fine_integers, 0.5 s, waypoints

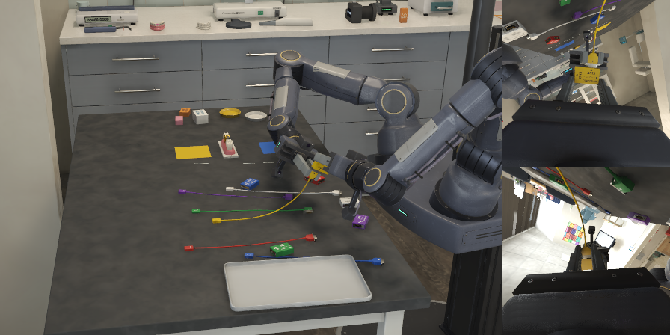R 442 54 931, 7 99 -10, -87 1 -49, 18. L 412 79 966, 10 -98 -15, 87 1 50, 44. Camera 1091 1427 1616, -31 -86 -41, -94 34 1
44183,5424,93069,-14618,9254,7357,1763,41168,7869,96623,14885,9604,-6904,4431

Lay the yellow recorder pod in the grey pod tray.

43803,5657,93465,-14566,9055,7534,1,41434,7781,96182,14898,9775,-6686,3447
